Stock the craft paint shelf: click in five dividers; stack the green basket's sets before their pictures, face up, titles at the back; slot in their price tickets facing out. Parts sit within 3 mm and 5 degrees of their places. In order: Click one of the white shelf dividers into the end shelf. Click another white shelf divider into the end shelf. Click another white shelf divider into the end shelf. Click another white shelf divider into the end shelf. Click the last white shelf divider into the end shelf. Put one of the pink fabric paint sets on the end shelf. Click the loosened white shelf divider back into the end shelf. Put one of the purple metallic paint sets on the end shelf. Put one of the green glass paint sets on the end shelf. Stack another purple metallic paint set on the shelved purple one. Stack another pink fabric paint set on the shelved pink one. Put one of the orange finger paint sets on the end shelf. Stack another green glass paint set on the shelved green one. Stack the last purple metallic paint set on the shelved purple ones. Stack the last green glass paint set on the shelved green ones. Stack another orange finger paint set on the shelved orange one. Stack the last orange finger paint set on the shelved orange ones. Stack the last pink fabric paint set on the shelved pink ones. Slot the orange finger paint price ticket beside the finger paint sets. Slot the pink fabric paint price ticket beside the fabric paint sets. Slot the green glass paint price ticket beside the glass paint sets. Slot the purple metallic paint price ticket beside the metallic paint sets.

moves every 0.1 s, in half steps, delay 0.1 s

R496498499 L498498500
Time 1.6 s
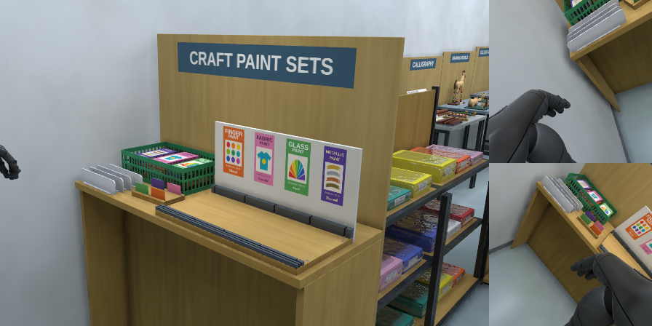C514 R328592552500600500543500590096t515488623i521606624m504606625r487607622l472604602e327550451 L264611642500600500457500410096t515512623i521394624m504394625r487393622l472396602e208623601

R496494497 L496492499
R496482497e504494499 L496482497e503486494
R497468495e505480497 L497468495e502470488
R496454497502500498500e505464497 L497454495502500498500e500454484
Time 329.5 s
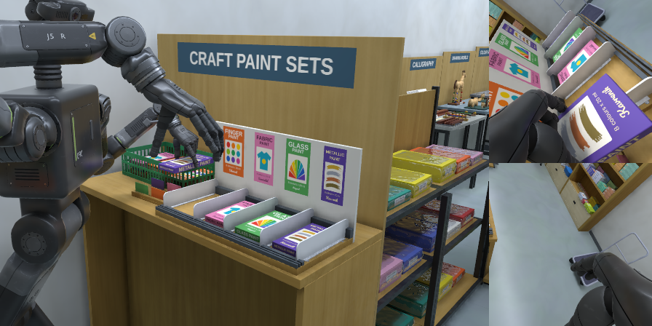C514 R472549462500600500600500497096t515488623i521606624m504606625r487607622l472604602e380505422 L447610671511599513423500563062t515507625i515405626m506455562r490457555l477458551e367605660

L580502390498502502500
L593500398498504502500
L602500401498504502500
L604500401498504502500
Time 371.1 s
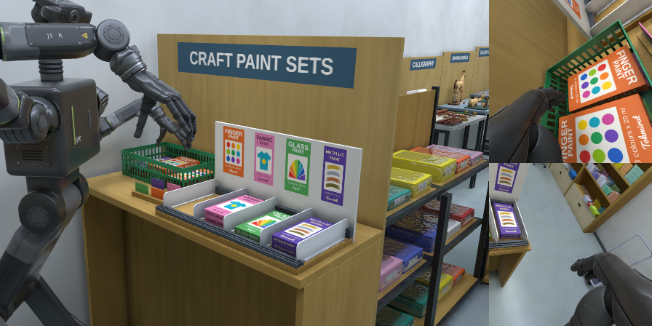C514 R455549503500600500600500495096t515488623i521606624m504606625r487607622l472604602e363504465 L421614747504599515407499536096t515526615i521380616m504380617r487380613l471383593e342594708

hold
L502500498500506500500t500499501i500501501m500499500r500501501l500501501
L502502498500516500500t500494503i500504502m500501501
L502502498500528500500t500499501i500502501
L502504498500534500500
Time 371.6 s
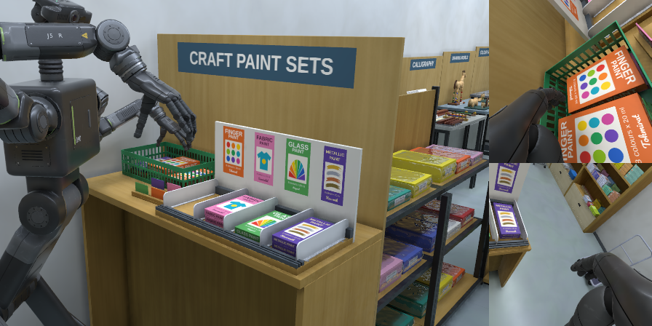C514 R455549503500600500600500495096t515488623i521606624m504606625r487607622l472604602e363504465 L421615747505599514409499540096t515525616i521382617m504380617r487381614l471384593e343593709

L502506500500538500500t500502499
L502510500500538500500
L502526498500530500500
L502546498500520500500
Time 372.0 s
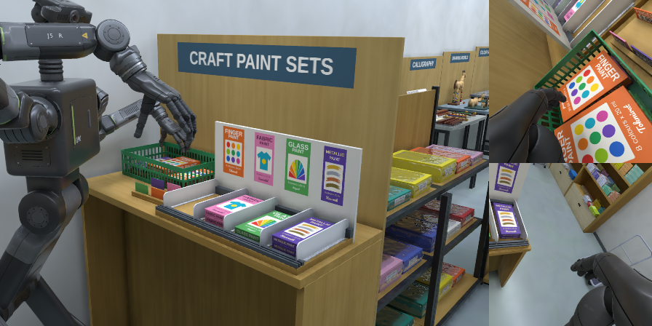C514 R455549503500600500600500495096t515488623i521606624m504606625r487607622l472604602e363504465 L421616747509599513421499562096t515524616i521383617m504381617r487381614l471384593e346591712

L502556498500510502500
L502556498
L502544498500500500500
L500534498
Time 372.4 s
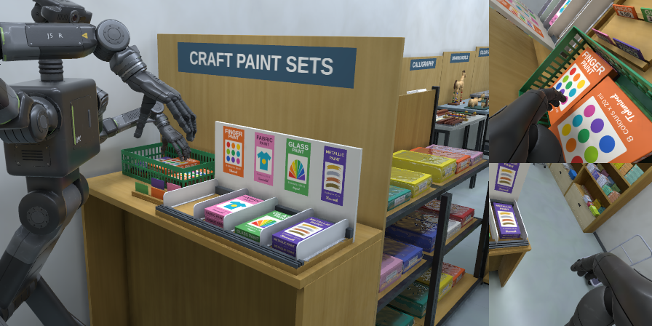C514 R455549503500600500600500495096t515488623i521606624m504606625r487607622l472604602e363504465 L422626747509599512428499569096t515524616i521383617m504381617r487381614l471384593e347592711

L502526498
L502526498
L502520498
L500516498
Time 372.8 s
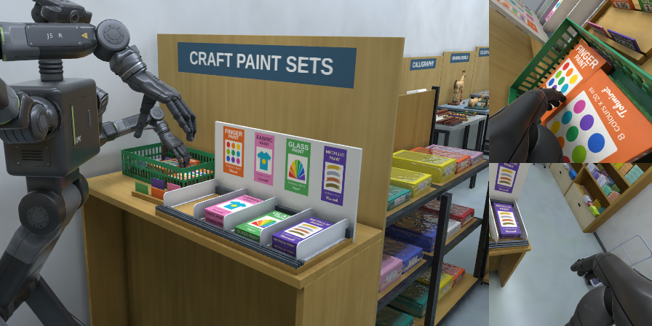C514 R455549503500600500600500495096t515488623i521606624m504606625r487607622l472604602e363504465 L422633747510599511428499569096t515524616i521383617m504381617r487381614l471384593e347595710

hold
hold
L502498500
hold
hold
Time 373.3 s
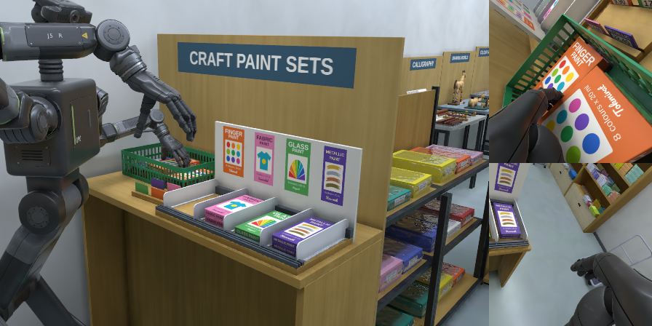C514 R455549503500600500600500495096t515488623i521606624m504606625r487607622l472604602e363504465 L421635747510599511428499569096t515525616i521382617m504381617r487381614l471384593e347595709

hold
Lt500494504i500506504m500505504r500506504l500506504
L500500500t500489506i500511507m500511507r500511507l500511508
Lt500494502i500502500m500500499r500505503l500504503
Lt501489503i500506501m500499497
Lt501481505i499510502m500499497r500498498
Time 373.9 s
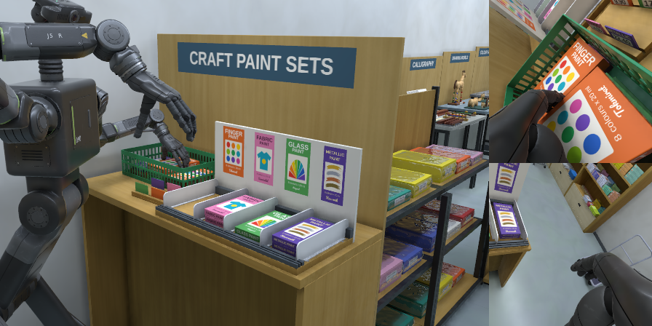C514 R455549503500600500600500495096t515488623i521606624m504606625r487607622l472604602e363504465 L421635747510599511428499569096t514524618i521382618m504387622r487388619l471392600e347595709

L502500500t501482505i500509503m500502500r500502500
Li500510504m500503501r500506502
L502498498i500511504m500503501l500501501
L502494498
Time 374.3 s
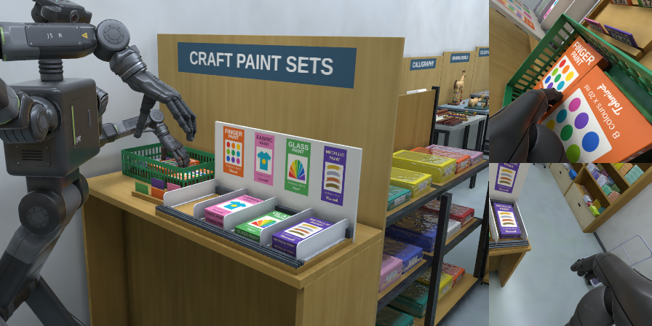C514 R455549503500600500600500495096t515488623i521606624m504606625r487607622l472604602e363504465 L421635747510599511428499569096t515517619i521385618m504386619r487387618l471390598e347595709

L502490498
L502482498t499486504r500505502
L502476498
L500472498e495486507
L501476496
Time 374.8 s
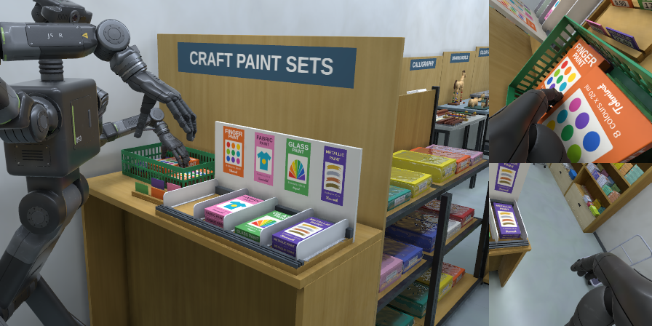C514 R455548503500600500600500495096t515488623i521606624m504606625r487607622l472604602e362504465 L421633748510599511428499569096t516517620i521386618m504387619r487388618l471391599e347595710

Lt498487504i500509504r500506502
hold
L502496498
hold
